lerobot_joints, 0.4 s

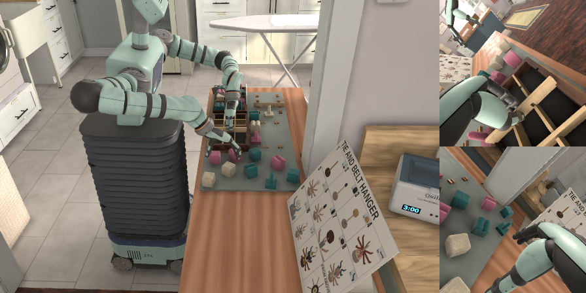R joints 81 123 -81 130 -111 46 -154, 415 -419 144, 0 0 -100, 100 0 0, 81, tips 13 -10 103, 18 89 104, 3 90 105. L joints 77 26 -63 100 94 -72 16, 420 -107 55, 0 -1 -100, -4 100 -1, 0, tips 13 -33 104, 18 -44 105, 5 -44 105. Torso joints 195. Base. Camera 499 -1385 849, -8 82 -57, 100 8 -3
{"right_j1.pos": 80.8, "right_j2.pos": 122.7, "right_j3.pos": -80.9, "right_j4.pos": 129.9, "right_j5.pos": -111.4, "right_j6.pos": 46.1, "right_j7.pos": -154.4, "right_grip.pos": 100, "right_thumb_x.pos": 12.6, "right_thumb_y.pos": -10.3, "right_thumb_z.pos": 103.3, "right_index_x.pos": 17.8, "right_index_y.pos": 89.0, "right_index_z.pos": 104.3, "right_middle_x.pos": 3.4, "right_middle_y.pos": 89.6, "right_middle_z.pos": 105.3, "left_j1.pos": 77.5, "left_j2.pos": 26.4, "left_j3.pos": -62.6, "left_j4.pos": 99.9, "left_j5.pos": 94.2, "left_j6.pos": -72.2, "left_j7.pos": 15.9, "left_grip.pos": 0, "left_thumb_x.pos": 13.2, "left_thumb_y.pos": -32.8, "left_thumb_z.pos": 103.5, "left_index_x.pos": 17.9, "left_index_y.pos": -43.8, "left_index_z.pos": 105.4, "left_middle_x.pos": 5.3, "left_middle_y.pos": -44.4, "left_middle_z.pos": 105.1, "t1.pos": 195.1, "forward.pos": 0.0, "left.pos": 0.0, "turn_left.pos": 0.0}

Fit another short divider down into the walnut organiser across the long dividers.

{"right_j1.pos": 80.8, "right_j2.pos": 122.7, "right_j3.pos": -80.8, "right_j4.pos": 129.9, "right_j5.pos": -111.4, "right_j6.pos": 46.2, "right_j7.pos": -154.3, "right_grip.pos": 100, "right_thumb_x.pos": 12.6, "right_thumb_y.pos": -10.3, "right_thumb_z.pos": 103.3, "right_index_x.pos": 17.8, "right_index_y.pos": 89.0, "right_index_z.pos": 104.3, "right_middle_x.pos": 3.4, "right_middle_y.pos": 89.6, "right_middle_z.pos": 105.3, "left_j1.pos": 75.8, "left_j2.pos": 25.9, "left_j3.pos": -63.3, "left_j4.pos": 99.2, "left_j5.pos": 92.5, "left_j6.pos": -71.1, "left_j7.pos": 14.7, "left_grip.pos": 0, "left_thumb_x.pos": 17.0, "left_thumb_y.pos": -61.0, "left_thumb_z.pos": 88.8, "left_index_x.pos": 16.0, "left_index_y.pos": -23.2, "left_index_z.pos": 94.5, "left_middle_x.pos": 4.6, "left_middle_y.pos": -33.8, "left_middle_z.pos": 99.4, "t1.pos": 194.9, "forward.pos": 0.0, "left.pos": 0.1, "turn_left.pos": 0.0}
